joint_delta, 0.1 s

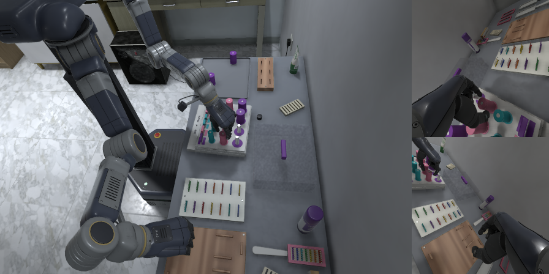R joints 61 60 15 54 26 -112 -83, 372 -632 247, 0 0 -100, 92 40 0, 17, tips 15 24 124, 15 69 126, 6 44 74, -10 40 66, -21 39 60. L joints -52 35 3 66 -8 -64 10, 446 -222 106, 0 0 -100, -77 64 0, 23, tips 15 -21 124, 15 -72 126, 7 -44 64, -10 -42 57, -22 -41 51. Torso joints 636. Base. Camera 529 -756 881, -15 55 -82, 99 9 -12

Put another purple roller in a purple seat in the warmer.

R500500500501500499500499t500500500i500500500m500500499r500500500l500500500 L505499500554507449486504t500503500i500497500m500500506r500501505l501501504 B500500500
